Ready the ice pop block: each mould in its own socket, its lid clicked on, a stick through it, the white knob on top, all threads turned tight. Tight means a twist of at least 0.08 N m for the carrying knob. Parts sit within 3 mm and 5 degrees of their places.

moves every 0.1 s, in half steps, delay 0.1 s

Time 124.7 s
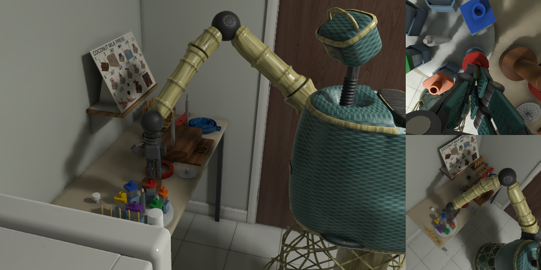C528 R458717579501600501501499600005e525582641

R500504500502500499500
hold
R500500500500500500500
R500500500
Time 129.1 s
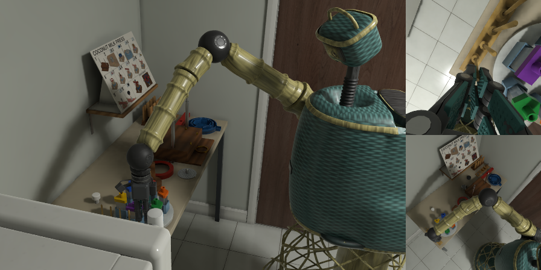C528 R454720519501600496501504600005e513591598

R500486500
R500470500
R501452502
R502442503
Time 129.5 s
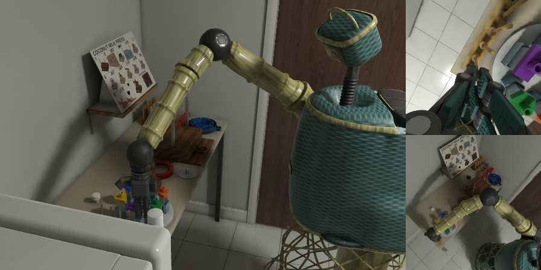C528 R454715519501600496501504600005e514589599

R504430517
R509420535e533454538
R509414559
R507416582502500499500
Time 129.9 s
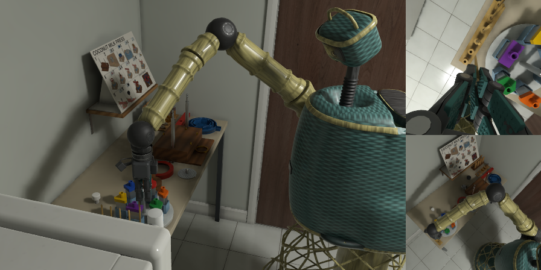C528 R455699524501600496501504600005e519581605

R490436603
R470462617504500499500e523486581
R456480621e512502571
R447486618e507510568
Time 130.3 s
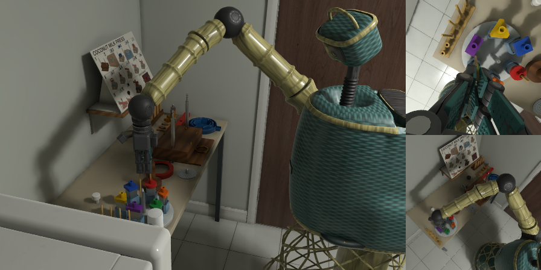C528 R451687547501600498501502600005e527574623

R447492611503500501500
R448500605
R462512576503500501500
R479520543
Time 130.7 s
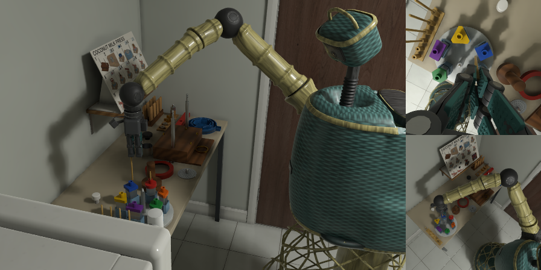C528 R440686571501600498501502600005e527578637

R491516516
hold
hold
hold
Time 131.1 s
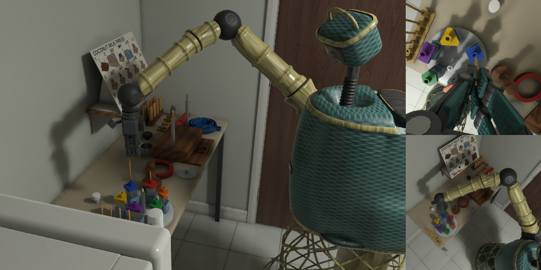C528 R438689575501600499501501600005e526580640

R499506498
R499512496502500499500
R499520496
R501528497
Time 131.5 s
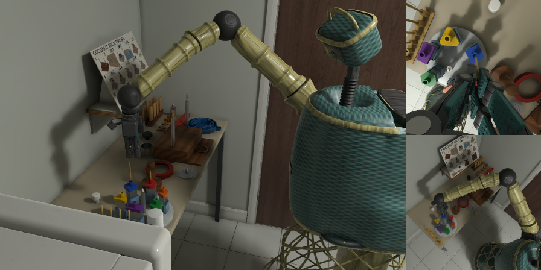C528 R438691574501600500501500600005e526581639

R500542500
R500556500
R500566500e479520487
R502570499501500502500e478522486
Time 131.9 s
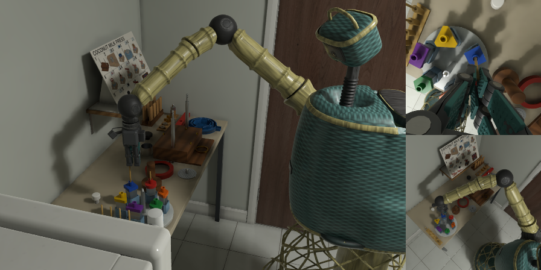C528 R438701574501600500501500600005e522585638

R502564499e479526490
R500558500e481526493
R498542501e485520496
R500526500e491512497
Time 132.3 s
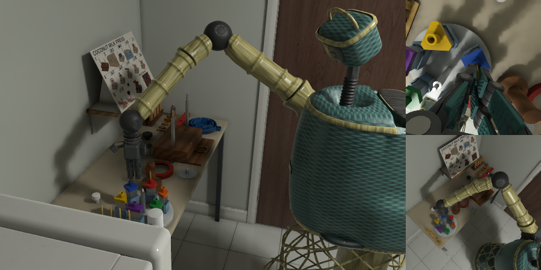C528 R438715574501600500501500600005e518590636

Re496504498
hold
hold
R500500500500500500513
hold
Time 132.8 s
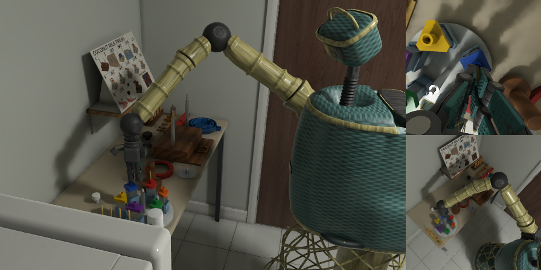C528 R438717574500600500501500600005e517591635

hold
hold
R502496499
R502484499
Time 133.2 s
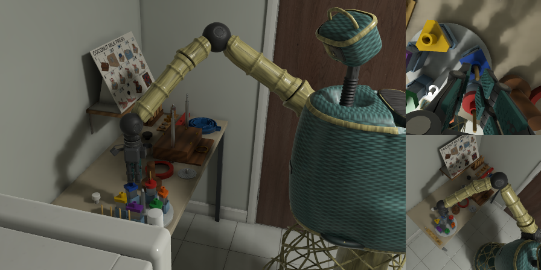C528 R438717574500600500501500600019e517591635

R499466498
R501450497
R502442492500500500509
R503442462
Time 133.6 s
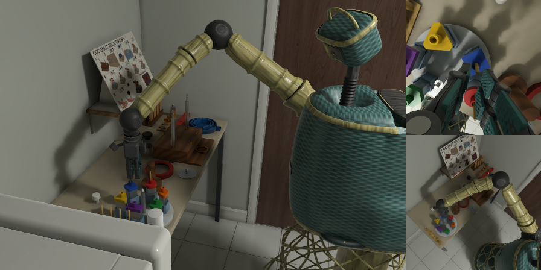C528 R438711574500600500501500600019e519588636

R507450428499500498500
R512470396e494488437
R518488380497500499500e490492420
R524500371496500501500e487498417
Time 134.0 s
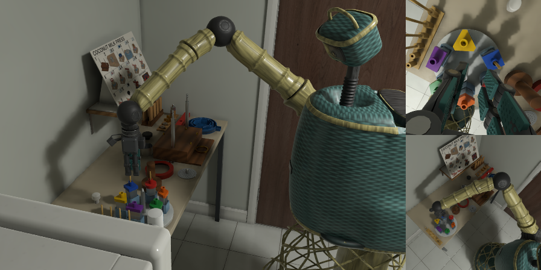C528 R440700560501600500501500600028e520584629

R523506373e485506421
R519516378497500499500e482514420
R514524392e481520426
R507528428497500499500e485520450
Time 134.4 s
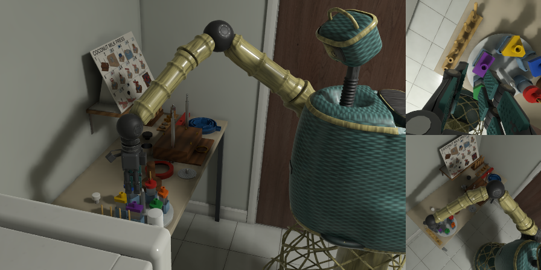C528 R445702532501600498501502600028e516585610

R504528463
R502516489
hold
R500500500
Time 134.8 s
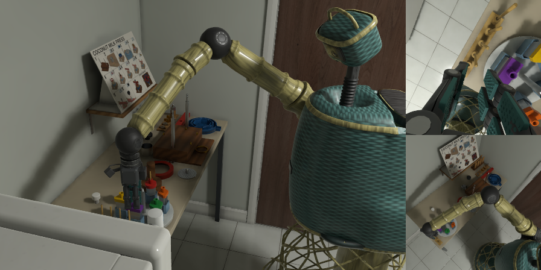C528 R446707521501600497501503600028e514589602

hold
R500502500500498500491
R498512501
R498524501
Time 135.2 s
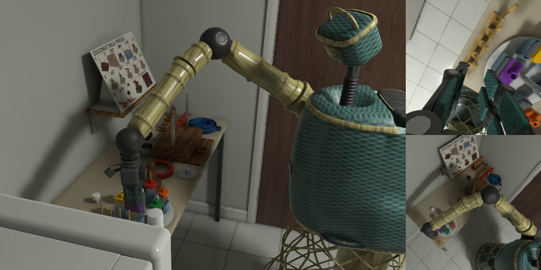C528 R446707521501600497501503600028e514589602

R499540498
R499550498
R502546499
R502532499
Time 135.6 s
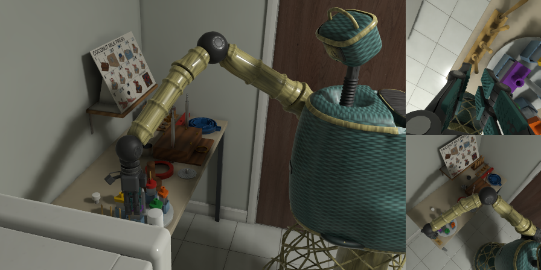C528 R445715521501600497500503600019e511594601

R502514499
R500502500500500500481
hold
hold
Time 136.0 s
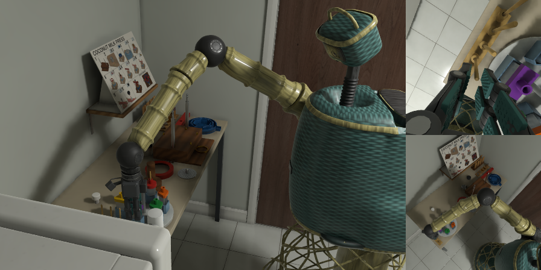C528 R445720521501600497500503600013e510596600

hold
R502498499
R500486500
R500470500
R500454500e515476504
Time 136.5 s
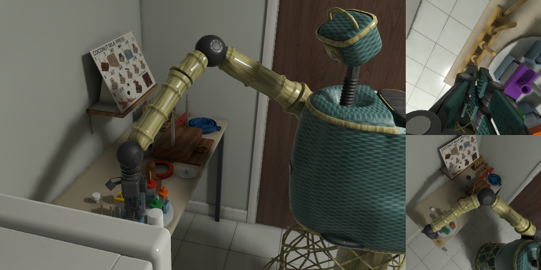C528 R445718521501600497500503600005e510595600

R502444503e519470507
R505434511e521464517
R509426520e528456527
R522420543
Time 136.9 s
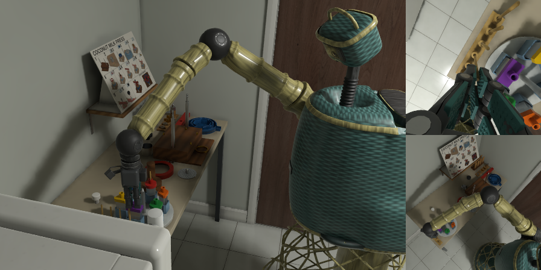C528 R446707522501600497500503600005e514589603

R537424562503500501500
R548438581
R554458591504502499500
R559474598
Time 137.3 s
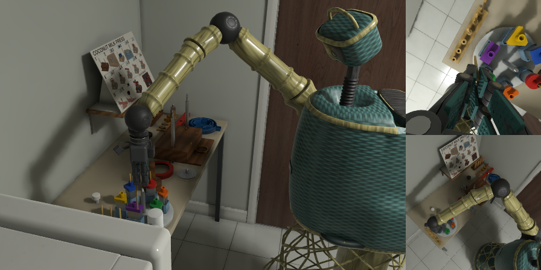C528 R453691535500600498500502600005e524576615

R562482598504500499500e558456575
R562490596e559462569
R556496583
R536510557
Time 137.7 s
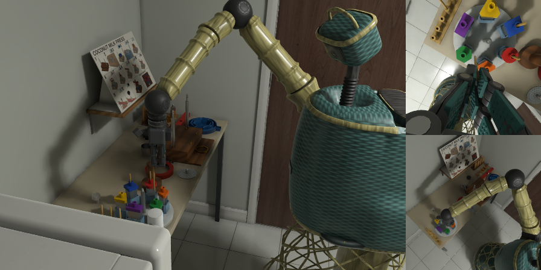C528 R466686556499600499501501600005e537566632

R517518532
R506514513
hold
hold
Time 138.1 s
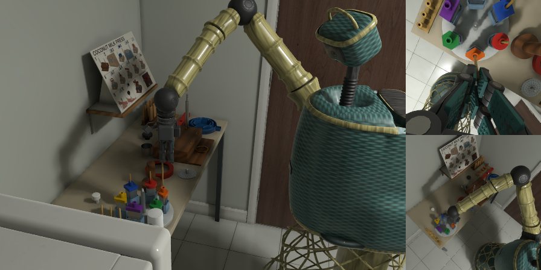C528 R471688565500600500501500600005e540565639

hold
R500508500
R498514501501500497500
R498520501
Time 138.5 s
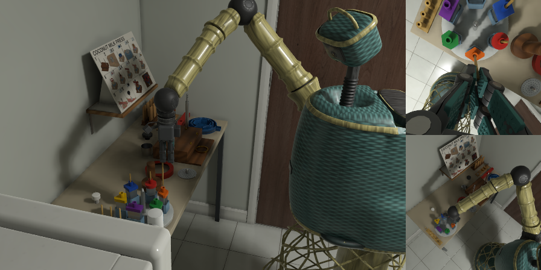C528 R472689565500600500501500600005e540566639

R500526500
R502540499
R500554500
R500566500
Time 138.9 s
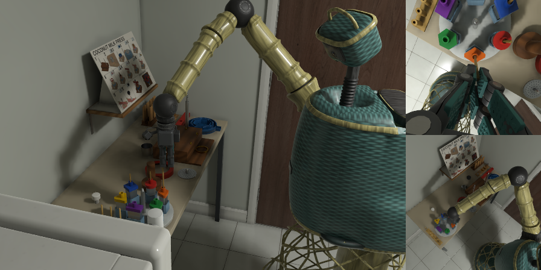C528 R471695565501600500501500600005e537568638

R500570500e471522479
R502568499e472520476
R502560499
R500544500
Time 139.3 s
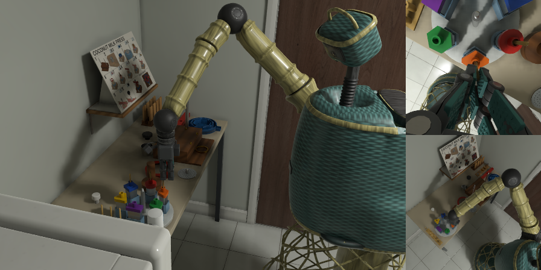C528 R471710565501600500501500600005e530574634

R500528500
hold
R503504501
hold
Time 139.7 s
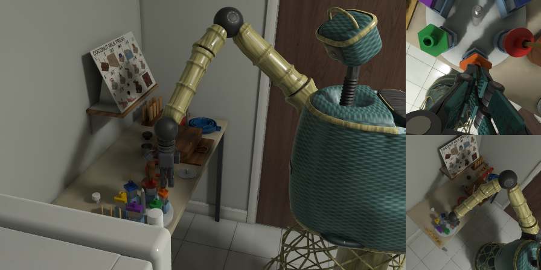C528 R471717565501600500501500600005e527576632

hold
R500500500500500500500
hold
hold
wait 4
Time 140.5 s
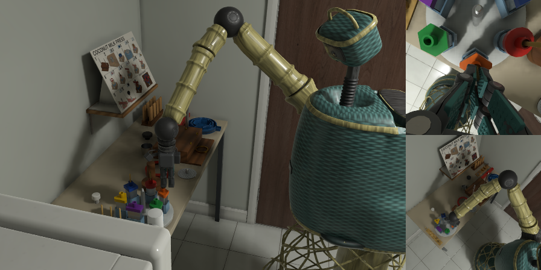C528 R472717565501600500501500600005e527576632

hold
R500500500500500500513
hold
hold
hold
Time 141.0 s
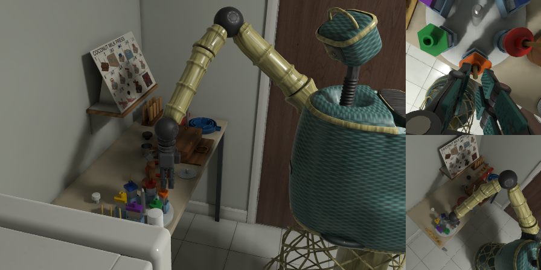C528 R472717565501600500501500600019e527576632

R502496499
R500484500
R500468500
R499452498
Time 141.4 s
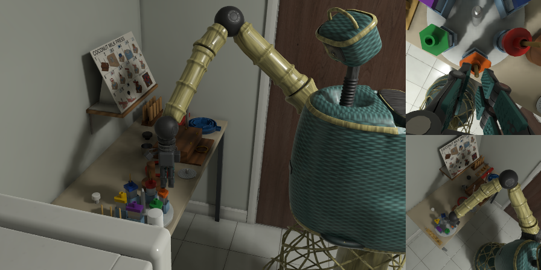C528 R471714565501600500501500600019e528575633

R492444488499500498509
R472448466
R448460441
R429476420
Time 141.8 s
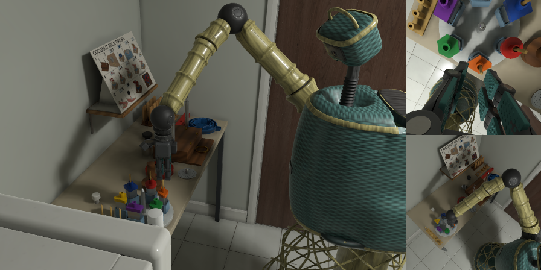C528 R467703560501600499501501600028e531573634

R419488405497500499500e451536427
R417498402
R420506402497500502500
R425516406
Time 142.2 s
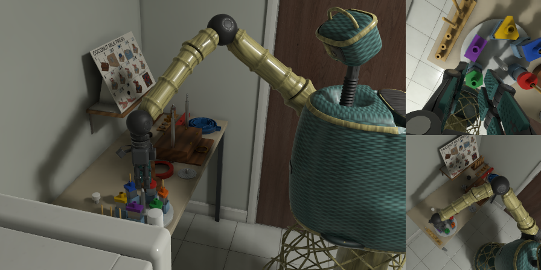C528 R450701540502600499501501600028e521581619

R434524417497500502500
R456526443
R477524470
R492514491
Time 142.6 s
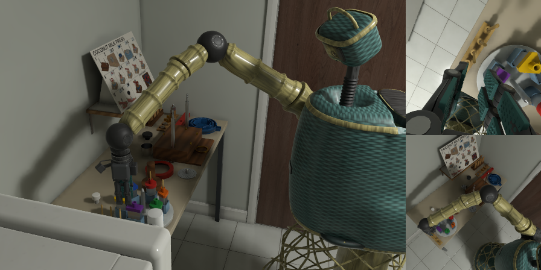C528 R437705524502600497501503600028e511593605

hold
hold
hold
hold
R500512500500500500491
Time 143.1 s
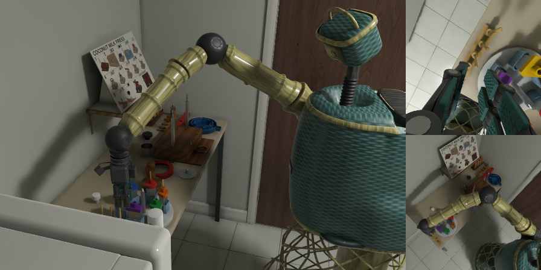C528 R437707524501600497501503600028e510595604

R500528500e496510493
R502544499e491518490
R502552499e487524492
R502546499e490520492
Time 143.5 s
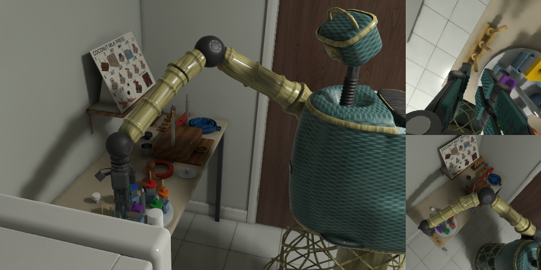C528 R437714524501600497501503600019e509597602

R499532498
R502516499
R502504499500500500481
hold
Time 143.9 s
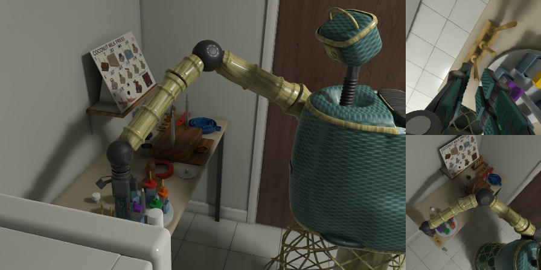C528 R437720524501600497501503600019e507601601

hold
hold
R500498500
R500486500
R500470500
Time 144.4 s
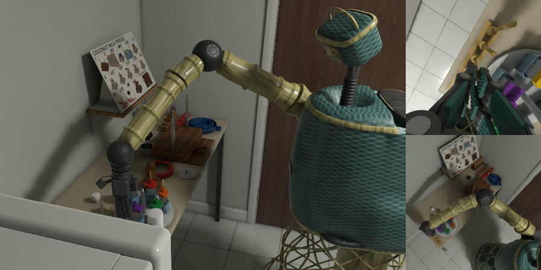C528 R437720524501600497501503600005e507600601

R501454502
R502444503
R503434508
R505428518
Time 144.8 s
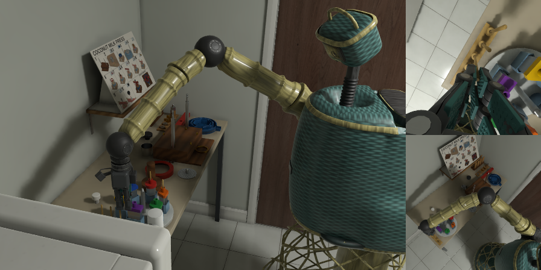C528 R437711524501600497501503600005e510596603

R509422538e531450532
R511422560503500501500e537446545
R500434582e531460561
R486452597503500501500
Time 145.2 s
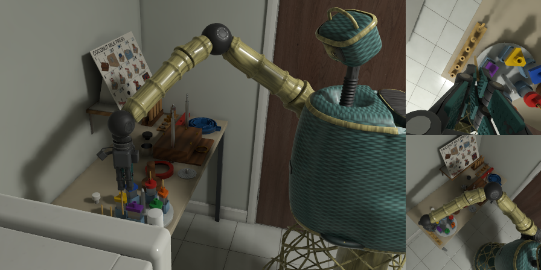C528 R439694532500600497501503600005e516586611

R474470594503500501500
R474484580
R483502553503500501500
R491514526
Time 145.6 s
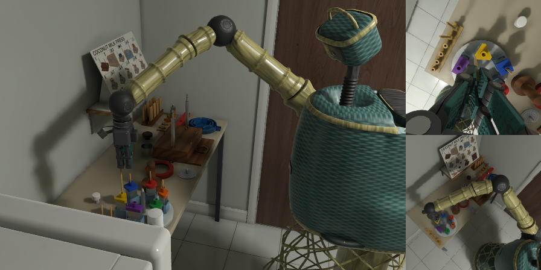C528 R434686552500600498501502600005e520583624

R497512507
R498504501
hold
hold
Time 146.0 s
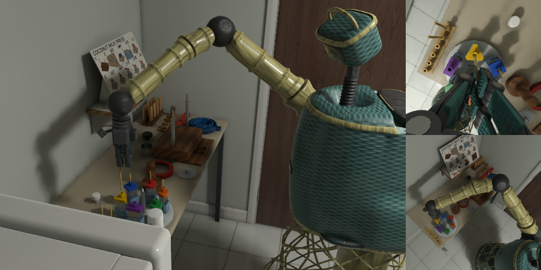C528 R433688555499600499501501600005e520584626

R499506498502500499500
R498512497
R498520497502500499500
R499524498502500499500
